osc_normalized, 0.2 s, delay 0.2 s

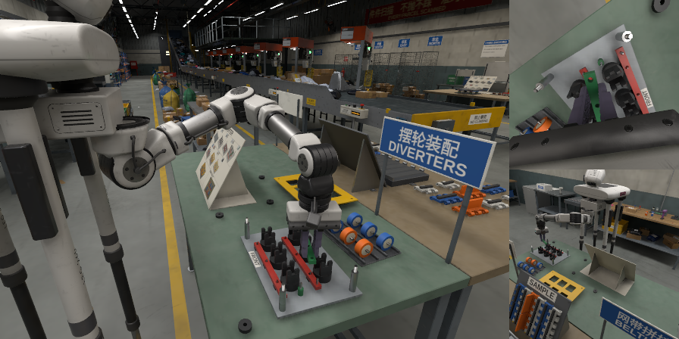R 627 -231 121, 0 0 -100, -96 27 0, 15. Base. Camera 349 -709 534, 27 89 -36, 96 -29 -1

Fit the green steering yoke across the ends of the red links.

[0.000, 0.000, 0.000, 0.000, 0.000, 0.000, 1.00, 0.001, -0.005, 0.002]
